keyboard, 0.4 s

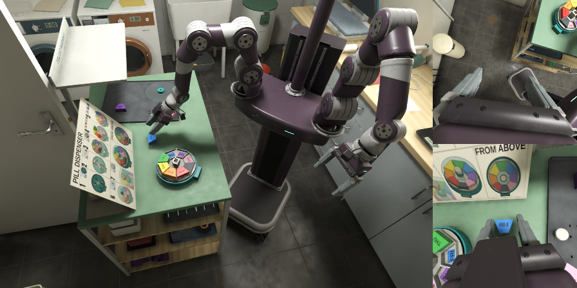R -269 925 812, -64 72 -26, -38 0 93, 51. L 382 701 424, -42 90 -12, -31 -1 95, 94. Base. Camera 1009, 3 79 62, 100 -4 0

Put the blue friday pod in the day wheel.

R> w1 q16
